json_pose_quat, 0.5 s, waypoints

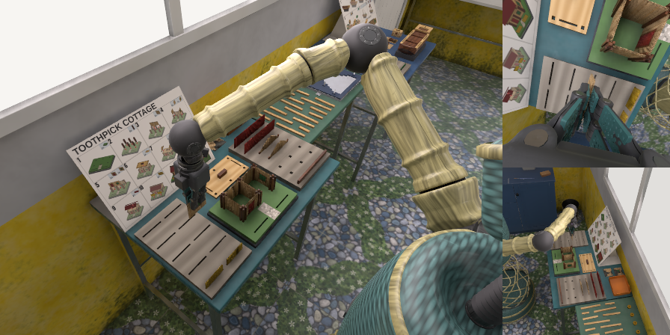R 681 41 153, 1 1 -100, -100 -9 -1, 3. Camera 193 370 890, 45 -52 -72, -74 -68 3
{"arm": {"position": [0.681, 0.041, 0.153], "rotation": [0.007, -0.739, 0.673, -0.001], "gripper": 0.003}}

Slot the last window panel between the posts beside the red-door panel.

{"arm": {"position": [0.618, -0.144, 0.189], "rotation": [0.001, -0.741, 0.671, 0.001], "gripper": 0.000}}
